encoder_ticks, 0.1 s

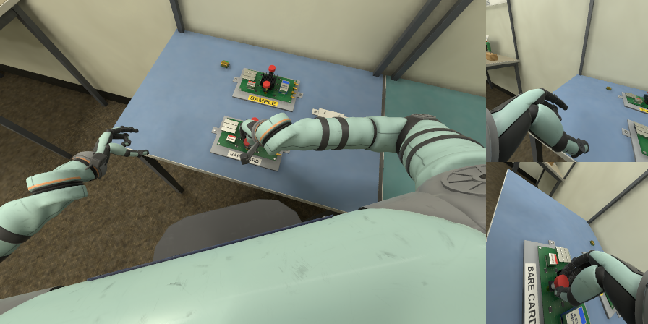R joints 36 46 -64 127 43 -95 99, 367 -110 62, -2 0 -100, 98 21 -1, 16, tips 13 26 104, 20 56 105, 4 54 105. L joints 7 63 -34 130 23 -42 119, 400 183 131, 23 -73 -65, -95 -31 0, 42, tips 13 -2 104, 13 -77 105, 5 -36 62. Torso joints 304. Base. Head -14 63. Camera 85 -15 609, 37 -11 -92, -24 -97 2
2460,2574,1320,3494,2538,966,3170,16,13,26,104,20,56,105,4,54,105,2122,2762,1662,3528,2314,1568,3400,42,13,-2,104,13,-77,105,5,-36,62,304,0,0,2048,1891,2770

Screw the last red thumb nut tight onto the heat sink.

2376,2412,1405,3459,2583,600,3478,1,17,52,92,18,41,100,4,42,99,2122,2762,1662,3527,2314,1569,3400,42,13,-1,104,13,-77,105,5,-36,62,305,0,0,2048,1891,2770
